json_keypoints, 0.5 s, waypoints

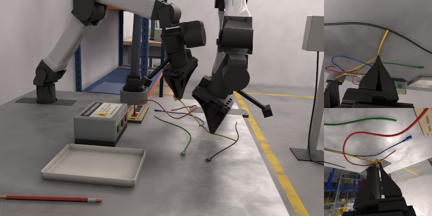R 157 159 930, -38 31 -87, -62 -78 -1, 9. L 321 254 884, -17 -39 -90, 94 -34 -3, 0. Camera 1118 141 1168, -96 -3 -28, -5 100 4
{"right": {"points": [201.7, 122.0, 1035.2, 165.4, 170.1, 930.5, 147.6, 147.7, 930.3]}, "left": {"points": [341.6, 300.8, 992.0, 330.4, 250.1, 883.3, 311.6, 257.0, 883.9]}}

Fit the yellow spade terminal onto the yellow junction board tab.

{"right": {"points": [202.9, 142.1, 1030.4, 147.5, 181.6, 931.1, 140.3, 163.0, 929.7]}, "left": {"points": [361.0, 283.0, 994.3, 338.9, 233.9, 886.6, 320.6, 241.9, 888.6]}}
